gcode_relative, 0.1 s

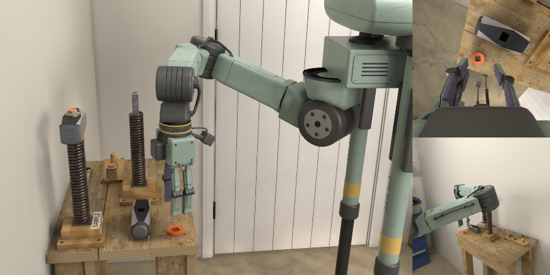R 577 158 72, 2 0 -100, 42 -91 1, 54. Base. Camera 538 1085 536, -3 -94 -33, -100 3 0

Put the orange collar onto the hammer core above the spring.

G91 G1 X-0.5 Y1.9 Z-5.8 A-0.3 B-0.2 C0.2 S53.6
